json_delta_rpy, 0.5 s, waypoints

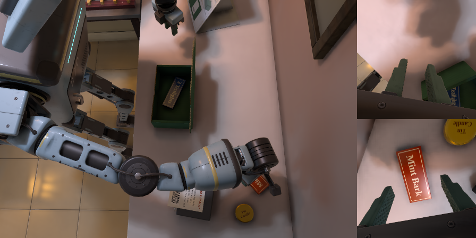R 678 -282 85, 10 -12 -99, -71 -71 1, 74. L 356 214 142, 0 1 -100, 73 -68 0, 30. Base. Camera 524 -400 1005, -11 29 -95, 99 10 -9

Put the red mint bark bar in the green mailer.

{"right": {"position": {"x": 2.8, "y": 1.3, "z": -39.4}, "rotation": {"roll": 0.0, "pitch": -0.2, "yaw": 0.1}, "grip": 0.58}, "left": {"position": {"x": -0.4, "y": -0.8, "z": 0.2}}, "base": {"forward": -0.1, "left": -0.1, "turn_left": 0.0}}
